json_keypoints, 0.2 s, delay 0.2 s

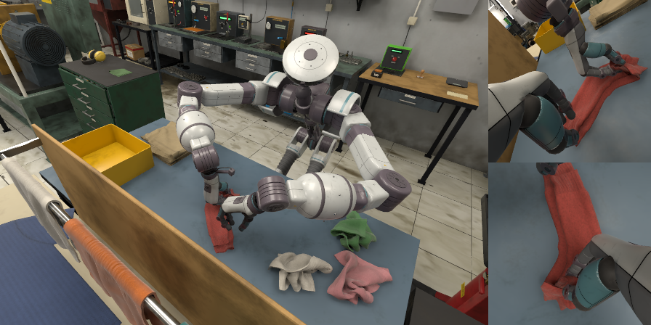R 706 -36 45, -76 1 -65, 65 0 -76, 0, tips 22 50 151, 29 69 154, 6 68 152. L 844 122 100, -1 0 -100, -26 97 0, 20, tips 21 -38 153, 30 -78 154, 6 -79 154. Base. Camera 1312 462 825, -65 -45 -61, -60 80 5
{"right": {"points": [796.7, -37.9, 123.1, 699.5, -36.1, 52.1, 712.6, -36.1, 37.0], "thumb": [22.2, 50.0, 151.0], "index": [29.3, 68.7, 153.7], "middle": [6.4, 67.8, 152.3]}, "left": {"points": [844.7, 122.2, 219.9, 838.8, 141.8, 100.0, 849.2, 103.0, 99.9], "thumb": [21.4, -38.0, 152.6], "index": [29.6, -78.2, 154.4], "middle": [5.7, -78.8, 154.2]}, "base": [0.0, 0.0, 0.000]}

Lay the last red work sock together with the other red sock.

{"right": {"points": [799.1, -38.1, 121.6, 701.0, -36.6, 51.8, 713.9, -36.7, 36.5], "thumb": [24.2, 71.9, 141.7], "index": [29.0, 51.8, 146.6], "middle": [6.3, 62.9, 150.1]}, "left": {"points": [844.7, 122.1, 219.9, 838.8, 141.8, 100.0, 849.2, 102.7, 99.9], "thumb": [21.5, -37.6, 152.6], "index": [29.7, -78.2, 154.3], "middle": [5.7, -78.2, 154.2]}, "base": [0.0, -0.1, 0.000]}
